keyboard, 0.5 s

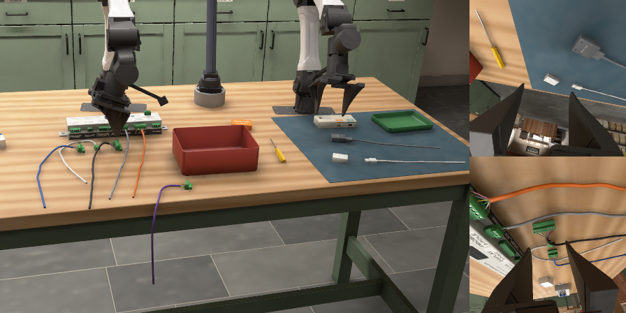R -268 701 1592, -33 93 -13, 29 -3 -96, 57. L 307 655 1691, 0 86 -52, 99 9 15, 75. Camera 762, 3 43 90, 100 -6 0

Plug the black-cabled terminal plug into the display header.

R> d1 f3 x3
